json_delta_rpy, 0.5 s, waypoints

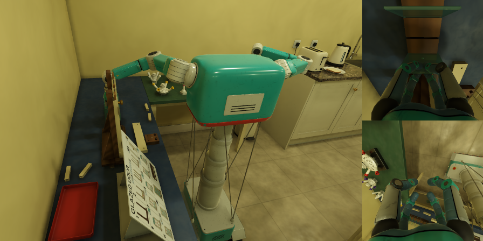R 412 -303 1040, 29 15 -95, -76 64 -13, 30, tips 0 -22 123, 22 0 123, 0 22 123, -21 0 123. L 354 609 871, -3 1 -100, 72 -69 -2, 5, tips 0 9 123, 8 0 124, 0 -10 123, -10 0 123. Base. Camera -881 546 1585, 80 -26 -55, -26 -96 7

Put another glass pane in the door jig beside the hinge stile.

{"right": {"position": {"x": 0.1, "y": -0.1, "z": 0.0}, "thumb": {"thumb_x": 0.0, "thumb_y": 0.0, "thumb_z": 0.2}, "index": {"index_x": -0.6, "index_y": 0.0, "index_z": -0.1}, "middle": {"middle_x": 0.0, "middle_y": -0.5, "middle_z": 0.0}, "ring": {"ring_x": -0.1, "ring_y": 0.0, "ring_z": 0.0}}, "left": {"position": {"x": 11.3, "y": -6.7, "z": 109.7}, "rotation": {"roll": 4.4, "pitch": -4.8, "yaw": -32.8}, "grip": 0.00, "thumb": {"thumb_x": 0.0, "thumb_y": -5.4, "thumb_z": -3.0}, "index": {"index_x": -9.3, "index_y": 0.0, "index_z": -4.9}, "middle": {"middle_x": 0.0, "middle_y": 9.7, "middle_z": -4.7}, "ring": {"ring_x": 7.3, "ring_y": 0.0, "ring_z": -3.9}}}
